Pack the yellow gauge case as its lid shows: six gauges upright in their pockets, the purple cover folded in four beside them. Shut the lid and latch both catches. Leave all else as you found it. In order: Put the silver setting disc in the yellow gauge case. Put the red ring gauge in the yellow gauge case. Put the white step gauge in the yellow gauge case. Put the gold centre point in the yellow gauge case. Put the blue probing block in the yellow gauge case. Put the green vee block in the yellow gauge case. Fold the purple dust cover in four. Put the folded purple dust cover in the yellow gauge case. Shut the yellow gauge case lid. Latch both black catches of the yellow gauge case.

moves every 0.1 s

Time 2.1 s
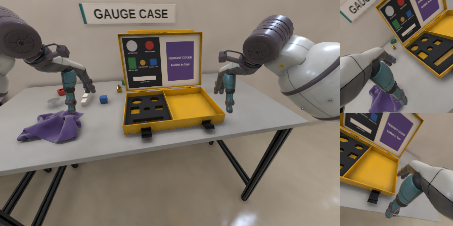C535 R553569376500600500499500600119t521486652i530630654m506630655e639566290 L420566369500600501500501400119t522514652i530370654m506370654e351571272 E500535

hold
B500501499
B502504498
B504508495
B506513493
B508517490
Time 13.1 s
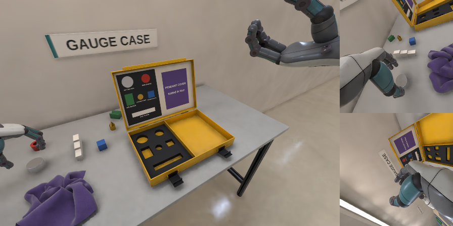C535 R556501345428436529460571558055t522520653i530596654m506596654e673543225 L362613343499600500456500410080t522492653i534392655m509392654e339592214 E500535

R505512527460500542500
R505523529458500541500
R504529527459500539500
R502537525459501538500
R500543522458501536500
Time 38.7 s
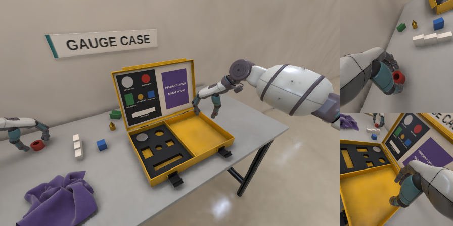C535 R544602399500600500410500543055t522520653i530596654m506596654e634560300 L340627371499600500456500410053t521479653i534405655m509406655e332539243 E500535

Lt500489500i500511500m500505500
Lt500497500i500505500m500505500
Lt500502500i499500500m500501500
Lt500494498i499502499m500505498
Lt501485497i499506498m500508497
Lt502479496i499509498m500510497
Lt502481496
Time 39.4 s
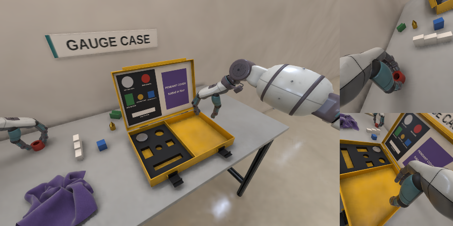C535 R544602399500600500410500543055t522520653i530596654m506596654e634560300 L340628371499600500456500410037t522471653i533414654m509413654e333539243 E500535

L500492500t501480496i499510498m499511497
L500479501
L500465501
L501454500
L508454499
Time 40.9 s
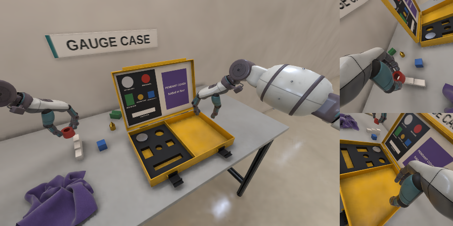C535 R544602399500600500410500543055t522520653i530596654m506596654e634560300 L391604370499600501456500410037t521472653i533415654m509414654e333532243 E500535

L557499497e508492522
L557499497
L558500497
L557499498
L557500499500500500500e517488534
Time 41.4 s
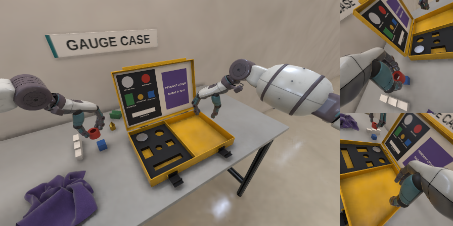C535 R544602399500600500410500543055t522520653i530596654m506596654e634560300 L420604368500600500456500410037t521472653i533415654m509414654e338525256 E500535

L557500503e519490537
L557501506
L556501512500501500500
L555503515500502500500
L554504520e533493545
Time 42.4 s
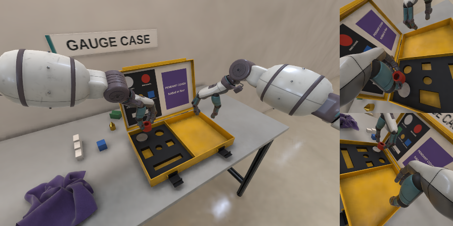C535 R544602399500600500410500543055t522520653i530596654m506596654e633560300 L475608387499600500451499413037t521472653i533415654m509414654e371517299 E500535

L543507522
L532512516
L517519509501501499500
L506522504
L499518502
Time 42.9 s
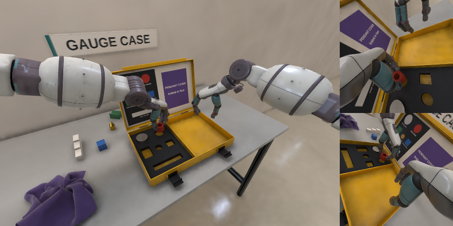C535 R544602399500600500410500543055t522520653i530596654m506596654e634560300 L487616393500600500449500414037t521472653i533415654m509414654e384521310 E500535

L498509501
hold
L500498499
hold
hold
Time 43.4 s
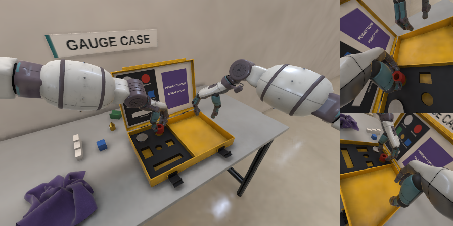C535 R544602399500600500410500543055t522520653i530596654m506596654e634560300 L486618393500600500449500414037t521472653i533415654m509414654e384522310 E500535

hold
L499502500
L499505499
L500506499
L500505500
L500505500
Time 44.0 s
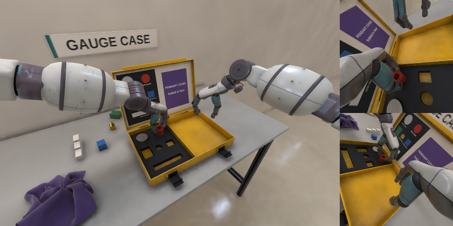C535 R544602399500600500410500543055t522520653i530596654m506596654e634560300 L486620393500600500449500414037t521472653i533415654m509414654e384523310 E500535

L500507500
L500509500
L500510500e501507502
Le499508501
L501502499
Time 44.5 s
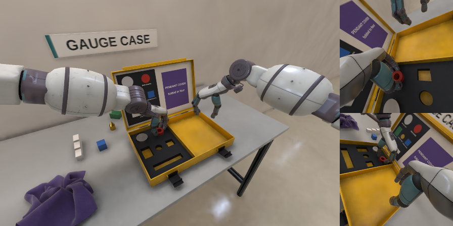C535 R544602399500600500410500543055t522520653i530596654m506596654e634560300 L486625393500600500449500414037t521472653i533415654m509414654e384526311 E500535

hold
hold
L500499500
Lt501485497i499507499m500508498
Lt500495499i500502499m500503499
Lt500501500i500499500m500499500
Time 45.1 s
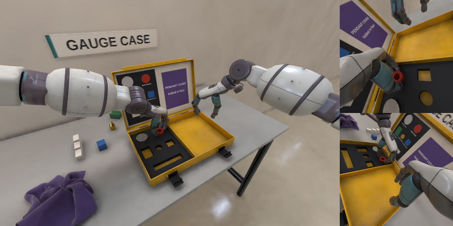C535 R544602399500600500410500543055t522520653i530596654m506596654e634560300 L486625393500600500449500414038t521473653i533414654m509413655e384526311 E500535

hold
Li500499500m500499500
Lt500501500i500499500
Lt500503500i500497500m500497500
Lt500507500i500493500m500493500
Lt500505500
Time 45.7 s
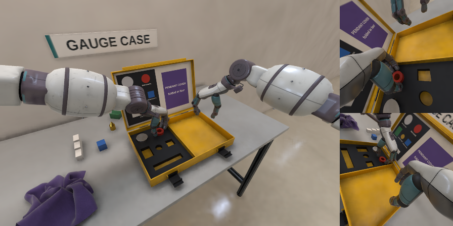C535 R544602399500600500410500543055t522520653i530596654m506596654e634560300 L486624393500600500449500414049t521478653i533408654m509407655e384526311 E500535

hold
Lm500499500
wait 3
L500498500
L500487500
L499474500i500499500
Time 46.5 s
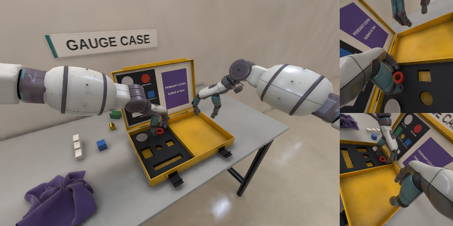C535 R544602399500600500410500543055t522520653i530596654m506596654e634560299 L486621393500600501449500414053t521479653i533406654m509405655e384525311 E500535

L498461498
L494458493499501501500
L483464483499502501500
L471476471499504500500e465490471
L462484464500505500500e456499464
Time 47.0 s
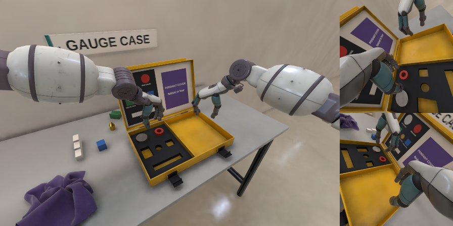C535 R543602399500600500410500543055t522520653i530596654m506596654e633560300 L478605384499600500446500416054t521479653i534405654m509405655e375515303 E500535

L459487461500506500500e455501460
L460488460499506500500
L461490460498506500500
L461489461499506500500
L460489461499506500500
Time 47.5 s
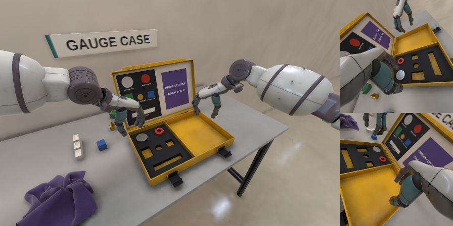C535 R544602399500600500410500543055t522520653i530596654m506596654e633560300 L458598365500600502438501422054t521479653i534405654m509405655e354516281 E500535

L459489460499506500500
L460489460498506500500e466514447
L461488461498506500500e469520447
L461489461498506500500
L460488461499506500500
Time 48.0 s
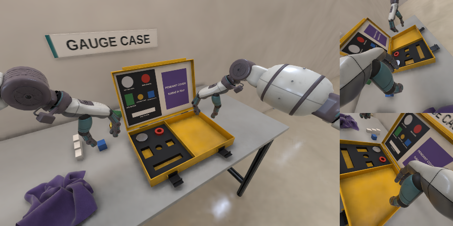C535 R544602399500600500410500543055t522520653i530596654m506596654e634560300 L439592345500600501430501428054t521479653i534405654m509405655e337524253 E500535

L461490461499505501500
L468491468499504501500
L476493476499504500500
L487497488
L495499496
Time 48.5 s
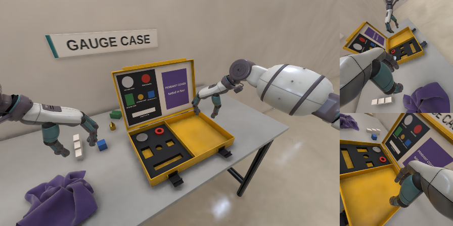C535 R544602399500600500410500543055t522520653i530596654m506596654e634560300 L426589332500600502426501433054t521479653i534405654m509405655e330534232 E500535

hold
hold
hold
L499501500
hold
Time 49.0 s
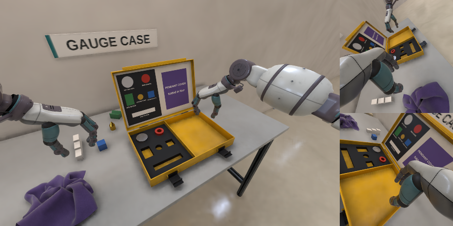C535 R544602399500600500410500543055t522520653i530596654m506596654e634560300 L426589332500600501426500433054t521479653i534405654m509405655e330534232 E500535

L498500501
L496500501
L494500502500499501500
L493500502
L491499502500499501500
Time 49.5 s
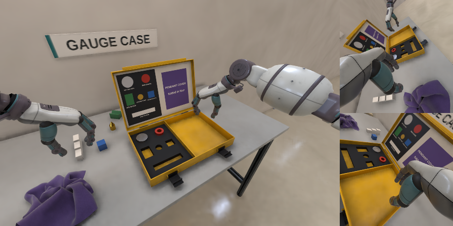C535 R544602399500600500410500543055t522520653i530596654m506596654e634560300 L424589333499600501427500432054t521479653i534405654m509405655e330534231 E500535

L490500502
L488500503500498501500
L487500504e500499495
L486500504501498501500e499499492
L485500504501498501500
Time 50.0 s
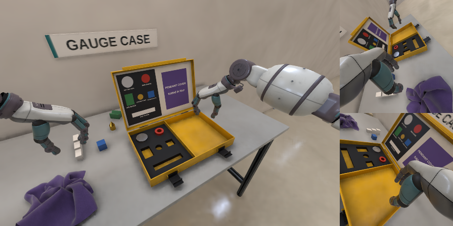C535 R544602399500600500410500543055t522520653i530596654m506596654e634560300 L417589334498600501429499430054t521479653i534405654m509405655e330535228 E500535

L483501503500498501500
L482501503500498501500
L481501504500498501500
L480501504501498501500e500504491
L480501504501498500500e500504491
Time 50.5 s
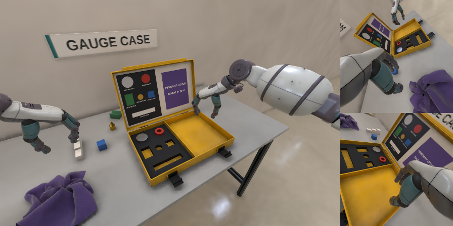C535 R544602399500600500410500543055t522520653i530596654m506596654e634560300 L408590336497600502431499428054t521479653i534405654m509405655e329538224 E500535

L480501504500498500500
L479503503500498501500
L479504503500498501500
L479504503500498500500
L479504504500498500500
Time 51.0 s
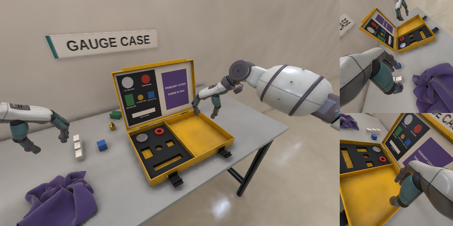C535 R544603399500600500410500543055t522520653i530596654m506596654e634560300 L397592338497600501434499425054t521479653i534405654m509405655e328542220 E500535

L480505504500498500500e500511493
L481506504e500511494
L482507503500499499500e500510494
Re499499500 L483506504e500515496
L484508504500499499500e501518498
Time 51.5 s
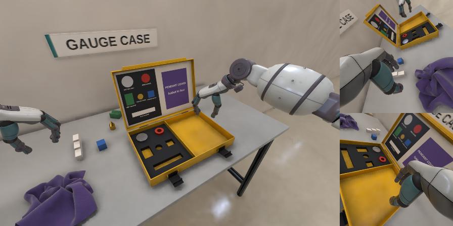C535 R544601399500600500410500543055t522520653i530596654m506596654e634560300 L389594339498600502435500424054t521479653i534405654m509405655e328545217 E500535

L484509505e501522499
L482514507499500499500e501526500
L482516509499501498500e502527504
L484517509e502527504
L487516510499502498500e503526508
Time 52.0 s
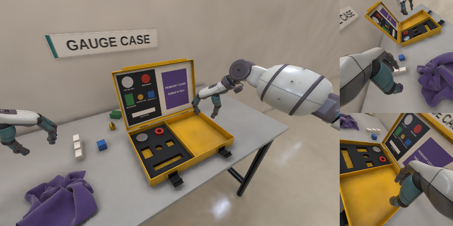C535 R544602399500600500410500543055t522520653i530596654m506596654e634560300 L382599342500600501435501424054t521479653i534405654m509405655e329554217 E500535

L492514509500502498500e503521508
L495510508500502499500e502514506
L497510507500502499500e502512507
L498509509500502499500e503513510
L499510509500503499500e503512510
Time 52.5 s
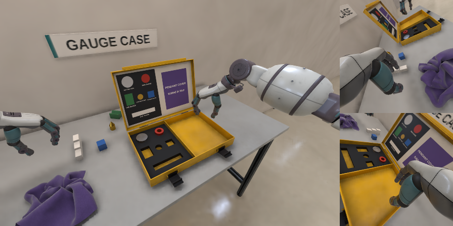C535 R544602399500600500410500543055t522520653i530596654m506596654e634560300 L380605347503600500432502427054t521479653i534405654m509405655e330562221 E500535

L500509510500503499500e503511511
L502509510500504499500e504512514
L504508511500504500500e504511514
L504507511500504500500e504509514
L505507511500504500500e504508515
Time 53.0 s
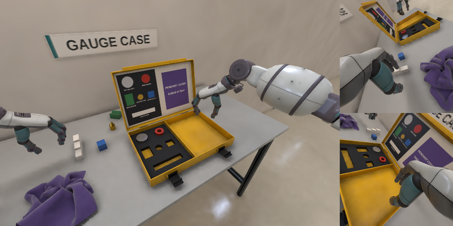C535 R544602399500600500410500543055t522520653i530596654m506596654e634560300 L382609352504600500427502432054t521479653i534405654m509405655e332568228 E500535

L506506511500504500500e504507515
L506506511500504500500e504506515
L507505511500504500500e504505514
L506504511500504500500e504504514
L507503511501504500500e504503514
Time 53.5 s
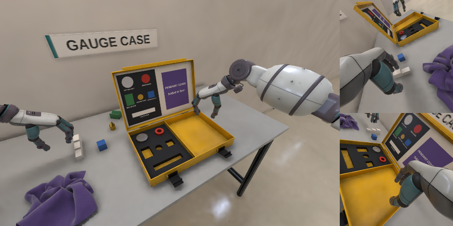C535 R544602399500600500410500543055t522520653i530596654m506596654e634560300 L385612358503600499422502437054t521479653i534405654m509405655e334572236 E500535

L507503511501504500500e504503515
L507502511500504501500e503500513
L507501510500504501500e504501515
L507500509500503501500e503500511
L506501508500503500500e503500511
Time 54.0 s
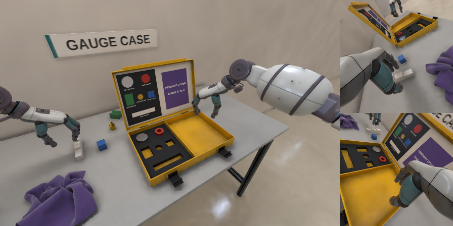C535 R544602399500600500410500543055t522520653i530596654m506596654e634560300 L389612362502600499418501443054t521479653i534405654m509405655e336572243 E500535

L505499508501503501500e503499510
L505500508501503501500e503499510
L505500507500503501500e503499509
L505500506e502498508
L504499505500502500500e502499507
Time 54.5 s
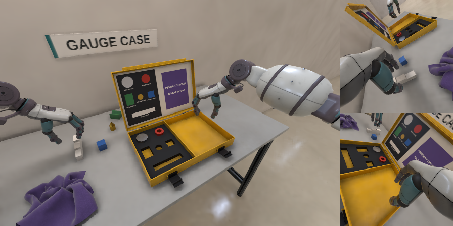C535 R544602399500600500410500543055t522520653i530596654m506596654e634560300 L391613366501600499416500447054t521479653i534405654m509405655e338572248 E500535

L503500504500502501500e502499507
L502499504e501498504
L502500503501501500500
L502499502501501500500
hold
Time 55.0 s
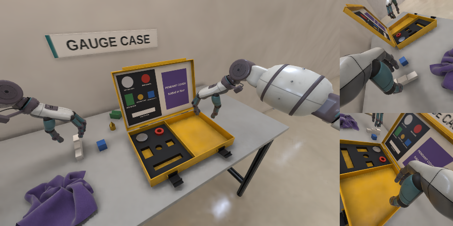C535 R544602399500600500410500543055t522520653i530596654m506596654e634560300 L392612368500600500414500449054t521479653i534405654m509405655e338571250 E500535

hold
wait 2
Le498491501
Le496484500
L500500500e495479500
Le496481500
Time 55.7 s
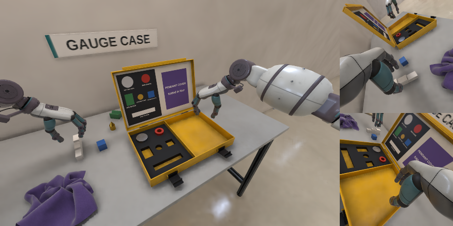C535 R544602399500600500410500543055t522520653i530596654m506596654e634560300 L392612368500600500414500449054t521479653i534405654m509405655e337566250 E500535

Le497484500
Le497484500
Le497485499
Le498486500
L500500500e498485500
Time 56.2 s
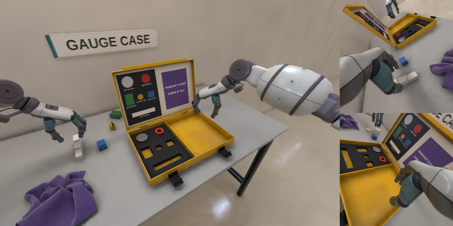C535 R544602399500600500410500543055t522520653i530596654m506596654e634560300 L392612368500600500414500449054t521479653i534405654m509405655e336559250 E500535

Le498486500
Le499488501
Le499489500
Le499487500
Le499488500
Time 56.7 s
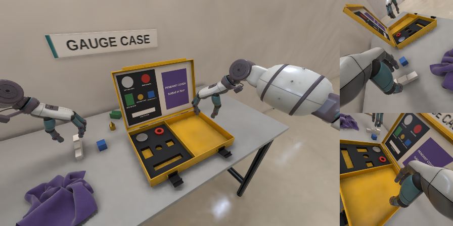C535 R544602399500600500410500543055t522520653i530596654m506596654e634560300 L392612368500600500414500449054t521479653i534405654m509405655e335552250 E500535

Le500488502
L501501500e500488502
Le500487502
Le500487502
Le500488501
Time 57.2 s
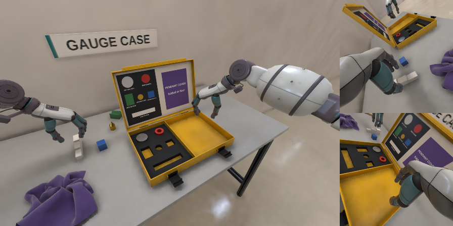C535 R544602399500600500410500543055t522520653i530596654m506596654e634560300 L392612368499600500414500449054t521479653i534405654m509405655e335546251 E500535

R500500500 L500500500500500499500e500488501
Le501488503
L500500500
hold
hold
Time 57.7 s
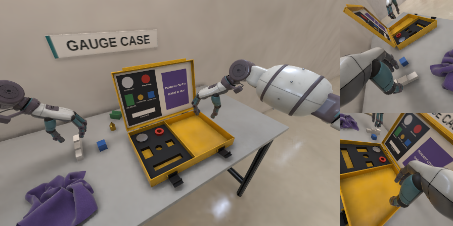C535 R543602399500600500410500543055t522520653i530596654m506596654e633560300 L392613368500600500414500449054t521479653i534405654m509405655e335542251 E500535

hold
hold
L501509504t500497500i500502500m500504500
L503519508499501500500t500495500i500504500m500505500
L503526508t500495500m500505500
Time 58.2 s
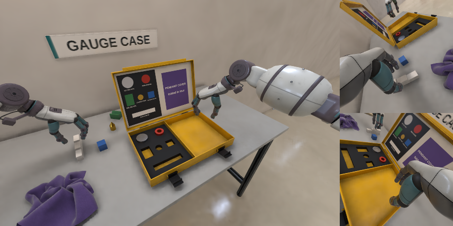C535 R544602399500600500410500543055t522520653i530596654m506596654e634560300 L393617370500600499414500450047t521476653i533408654m509409655e336543254 E500535

L502526506t500495500i500504501m500504500
L500523502t500499500i500500501m500502500e502502505
L500520500t501492499i500503500m500505499e501502502
L499511500t500499500m501500500
L500506499
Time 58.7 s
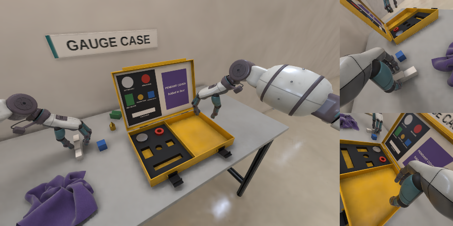C535 R544602399500600500410500543055t522520653i530596654m506596654e634560300 L393627371500600499414500450037t522470653i533412655m509413654e337545257 E500535

L500500500m500498500
hold
hold
Lt500497500i500503500m500504500
Lt500493500i500507500m500507500
Lt500490500i500510500m500510500
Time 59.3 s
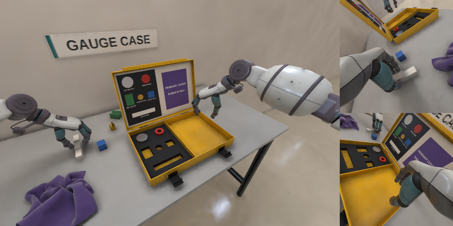C535 R544602399500600500410500543055t522520653i530596654m506596654e634560300 L393627371500600499414500450031t522468653i534417655m509417654e337545257 E500535

Lt500489500i500511500m500510500
Lt500497499i500500499m500500499
Lt501490497i499504498m500504498
Lt502482494i499507497m500507496
Lt502482495i499509498m499509497
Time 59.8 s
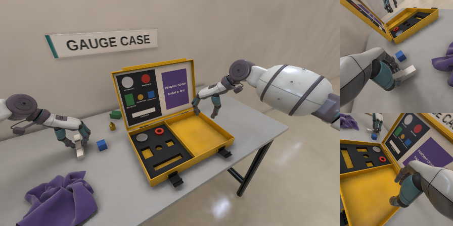C535 R544602399500600500410500543055t522520653i530596654m506596654e634560300 L393627371500600499414500450019t522461652i534421654m509422654e337545256 E500535

L500492500t501483495i499510498m499509497
L500479500t501483495
L500465500t501482495m500509497
L501456500
L506455499500497500500e498487495
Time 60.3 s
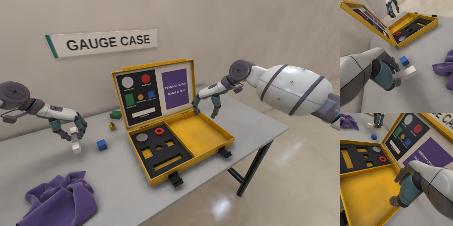C535 R544602399500600500410500543055t522520653i530596654m506596654e634560300 L393613371500600500414500449019t521461653i534422654m509422654e336543255 E500535

L515460497500492500500e497486492
L523473494500487501500
L530488493500483501500
L534498492500481500500
L535501492500480500500
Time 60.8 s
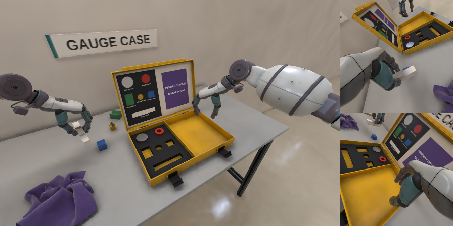C535 R544602399500600500410500543055t522520653i530596654m506596654e634560300 L407604368500600500430500429019t521461653i534422654m509422654e335538251 E500535

L535500492500480500500
L535500493500480500500e501493506
L535501492501480500500
L535500492501480500500
L535500492500480500500
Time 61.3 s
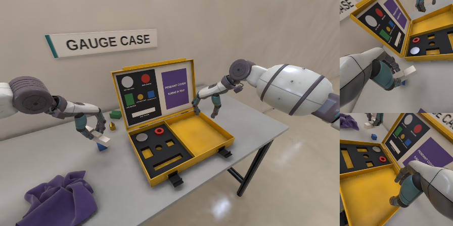C535 R544602399500600500410500543055t522520653i530596654m506596654e634560300 L424604363500600500459500409019t521461653i534422654m509422654e336536254 E500535

L535500493500480500500
L535501493500480500500e512494526
L535501493501480500500e514493529
L535500492501480501500
L535500492500480501500
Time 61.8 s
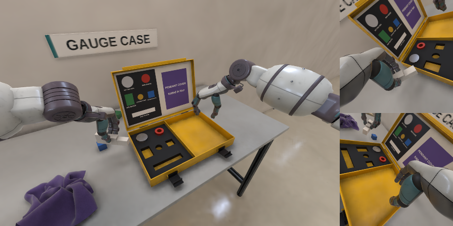C535 R544602399500600500410500543055t522520653i530596654m506596654e634560300 L442604360500600500492500400019t521461653i534422654m509422654e342533267 E500535

L535500492500481500500
L535501492500481500500e528493542
L535501492500480501500
L535500493499480501500
L536501492499480501500
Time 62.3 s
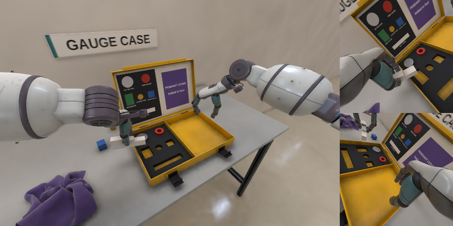C535 R544602399500600500410500543055t522520653i530596654m506596654e633560300 L460605356501600500527500404019t521461653i534422654m509422654e356531288 E500535

L537501492499481501500e544495545
L542502490500483501500e549494545
L549503489499486501500e556499546
Re501500500 L555505488499491501500e558502542
L557507488499496501500e556503538
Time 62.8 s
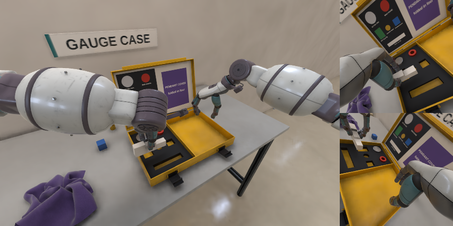C535 R544602399500600500410500543055t522520653i530596654m506596654e634560300 L483606350501600500549500413019t521461653i534422654m509422654e381531309 E500535

L550508490e550505530
L536515491e537510521
L520521494e522513512
L509520499e512511506
L502520498e505512503
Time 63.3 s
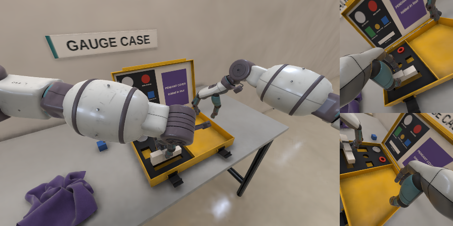C535 R543602399500600500410500543055t522520653i530596654m506596654e634559300 L497616348500600500549500413019t521461653i534422654m509422654e398535320 E500535

L499510500t503482494
hold
L500499500
hold
hold
hold
